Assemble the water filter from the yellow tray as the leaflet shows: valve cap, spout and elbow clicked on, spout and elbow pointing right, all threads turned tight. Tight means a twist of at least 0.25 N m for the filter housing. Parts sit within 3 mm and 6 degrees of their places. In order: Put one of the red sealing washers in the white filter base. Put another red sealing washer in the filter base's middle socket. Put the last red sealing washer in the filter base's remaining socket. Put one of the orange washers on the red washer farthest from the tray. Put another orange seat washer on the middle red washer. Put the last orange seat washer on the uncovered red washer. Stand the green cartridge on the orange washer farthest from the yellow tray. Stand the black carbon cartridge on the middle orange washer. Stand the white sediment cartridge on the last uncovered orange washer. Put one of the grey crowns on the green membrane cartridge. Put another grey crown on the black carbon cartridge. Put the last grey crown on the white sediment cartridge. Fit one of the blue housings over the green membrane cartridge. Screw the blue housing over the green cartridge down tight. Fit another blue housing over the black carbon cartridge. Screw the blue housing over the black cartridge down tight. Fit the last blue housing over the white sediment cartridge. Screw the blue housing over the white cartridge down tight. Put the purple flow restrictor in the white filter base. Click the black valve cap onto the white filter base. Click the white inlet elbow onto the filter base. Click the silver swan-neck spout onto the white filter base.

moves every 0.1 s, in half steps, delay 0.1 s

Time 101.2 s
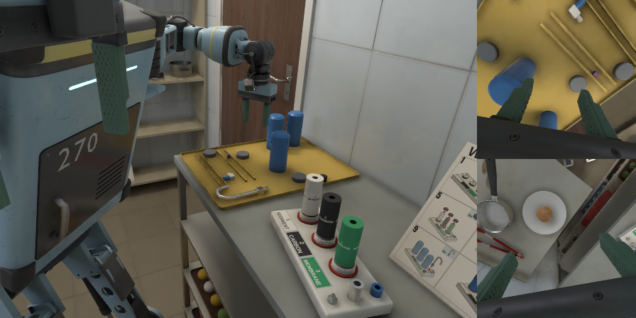C526 R475527306499600501529499596110e402474278 L518595507500600499416500554060e448532540

L474570568e465502499
L482580549500502500500e488506500
L487584532e504504501
L492570517e512506500
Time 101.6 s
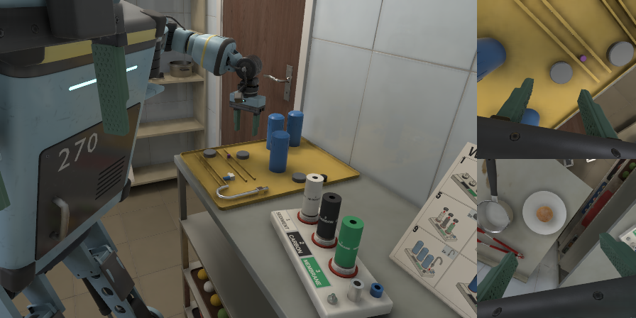C526 R475527306499600501529499596110e402474278 L512610521500600500417500556060e440532539

L497550505
L500526500
hold
hold
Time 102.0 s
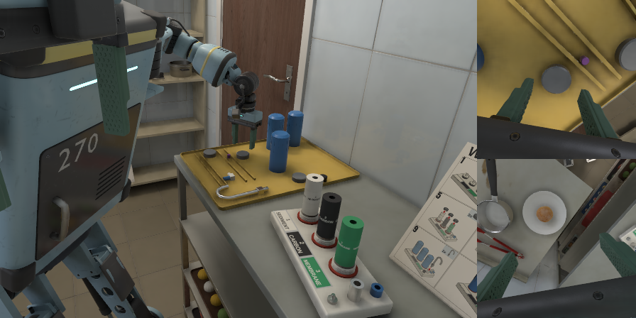C526 R475527306499600501529500596110e402474278 L511621524500600500417500556060e443533540

hold
L500516500
L500530500
L500536500
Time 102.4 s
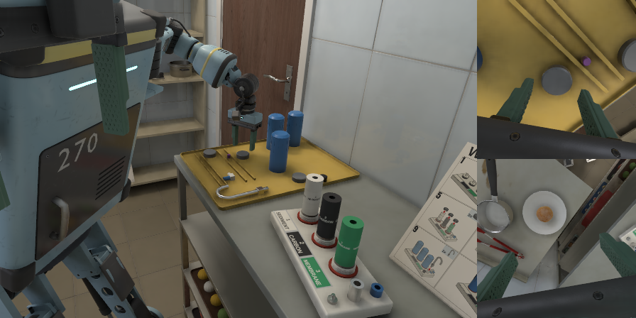C526 R475527306499600501529500596110e402474278 L511624524500600500417500556060e444533540

L500534500
L498526500
L498518500
L500510500
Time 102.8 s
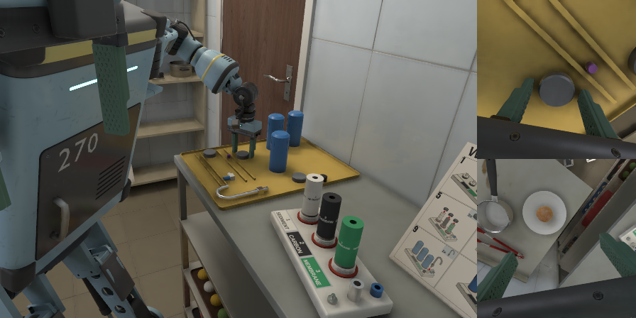C526 R475527306499600501529500596110e402474278 L511630524500600500417500556060e448533540

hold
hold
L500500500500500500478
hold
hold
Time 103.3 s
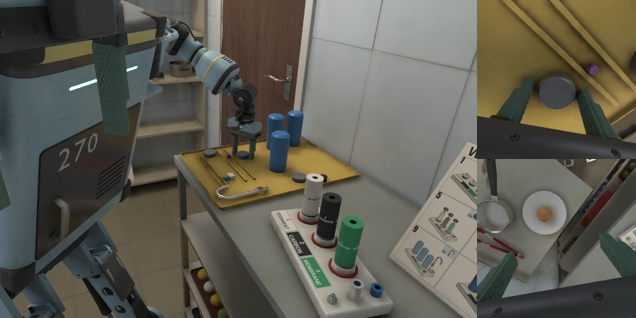C526 R475527306499600501529500596110e402474278 L511631524500600500417500556058e448533540

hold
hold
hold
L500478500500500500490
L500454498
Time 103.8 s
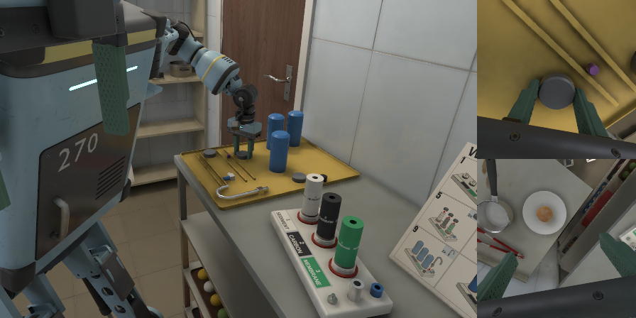C526 R475527306499600501529500596110e402474278 L511631524500600500417500556045e448533540

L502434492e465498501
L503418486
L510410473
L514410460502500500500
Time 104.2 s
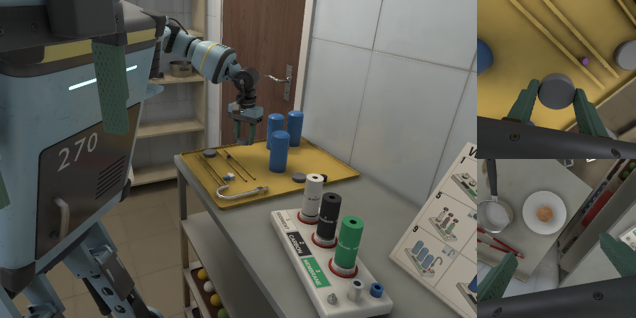C526 R475527306499600501529500596110e402474278 L512615521500600500417500556046e442532540

L519418447e512504500
L522426433
L527436422500500498500
L530448416502500498500
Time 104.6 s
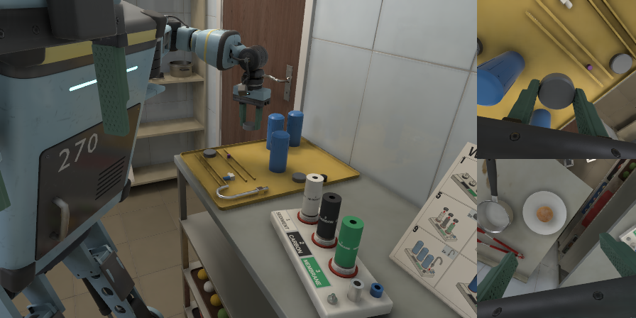C526 R475528306499600501529500596110e402474278 L516597509501600501417500556045e444532540

L531458410502500498500
L531464408502502498500
L534472407502502498500
L535478403502502498500
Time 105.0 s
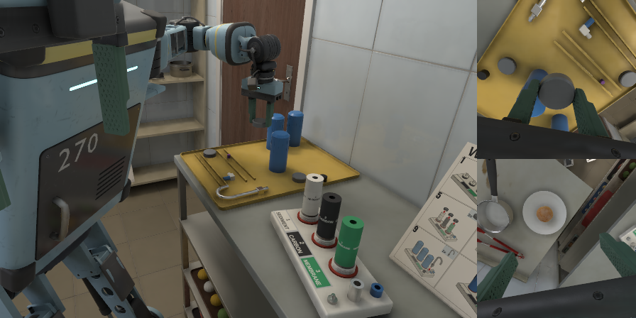C526 R475527306499600501529500596110e402474278 L523588489502600503418500557045e460533538

L535484403502500498500
L535488403503500496500
L535492403503502496500e599500449
L535494403503502496500
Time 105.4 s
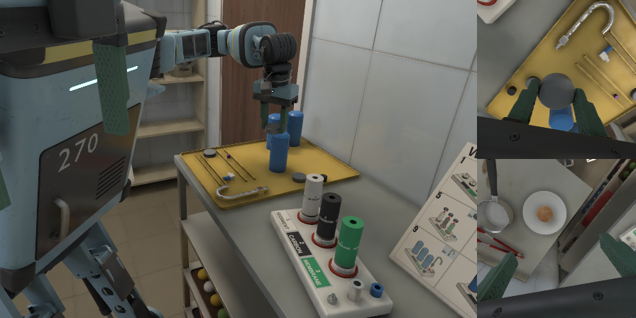C526 R475527306499600501529500596110e402474278 L530585468504600506418500557045e483535531

L535496403503502496500
L533500403502502498500
L535498403503500496500
L535498403503500496500
